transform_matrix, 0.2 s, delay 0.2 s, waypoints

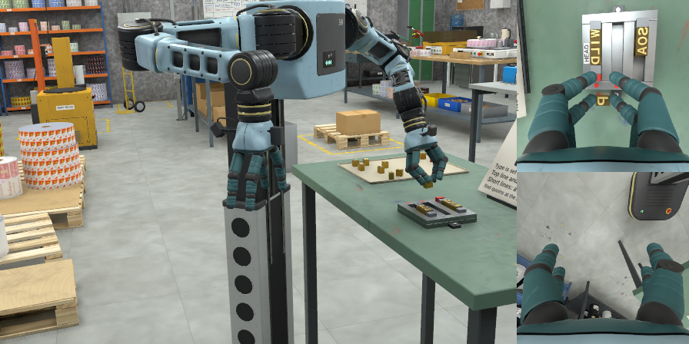R 151 -481 1071, 0 0 -100, 0 100 0, 112, tips 19 -66 131, 19 66 131, -19 66 131, -19 -66 131. L 331 164 947, 36 -24 -90, -73 -67 -11, 15, tips 19 16 131, 19 -15 131, -19 -17 131, -19 17 131. Base. Camera 627 -1361 1369, -46 85 -25, 88 46 -4
right matrix: -1.000 0.000 -0.002 0.151 0.000 1.000 -0.001 -0.481 0.002 -0.001 -1.000 1.071; gripper: 0.112; thumb: 0.019 -0.066 0.131; index: 0.019 0.066 0.131; middle: -0.019 0.066 0.131; ring: -0.019 -0.066 0.131
left matrix: 0.578 -0.734 0.356 0.331 -0.702 -0.670 -0.240 0.164 0.415 -0.111 -0.903 0.947; gripper: 0.015; thumb: 0.019 0.016 0.131; index: 0.019 -0.015 0.131; middle: -0.019 -0.017 0.131; ring: -0.019 0.017 0.131
base: 0.000 0.000 0.000

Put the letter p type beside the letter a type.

right matrix: -1.000 0.000 -0.002 0.151 0.000 1.000 0.000 -0.482 0.002 0.000 -1.000 1.070
left matrix: 0.573 -0.730 0.372 0.320 -0.702 -0.671 -0.237 0.074 0.423 -0.126 -0.897 0.937; thumb: 0.019 0.016 0.132; index: 0.019 -0.015 0.132; middle: -0.019 -0.009 0.129; ring: -0.019 0.008 0.129
base: -0.001 0.000 0.000
